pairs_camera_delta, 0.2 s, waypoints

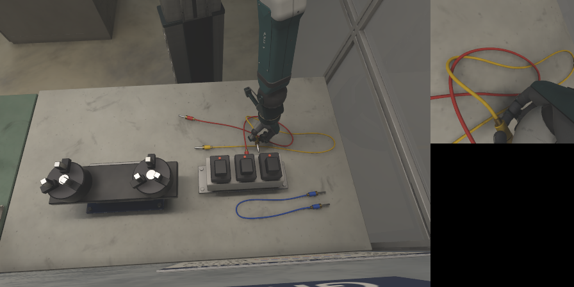R 136 -4 868, -49 64 60, 80 6 59, 2, tips 17 35 106, 18 58 107, 7 45 63. Base. Camera 844, -1 -39 -92

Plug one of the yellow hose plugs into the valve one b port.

position x=+1 y=+8 z=+4 rotation rx=+0.0 ry=-0.3 rz=+0.2 grip=-2 thumb thumb_x=+3 thumb_y=+18 thumb_z=-10 index index_x=+3 index_y=-17 index_z=-10 middle middle_x=+0 middle_y=+0 middle_z=-1 | base forward=+0 left=+0 turn_left=+0.0
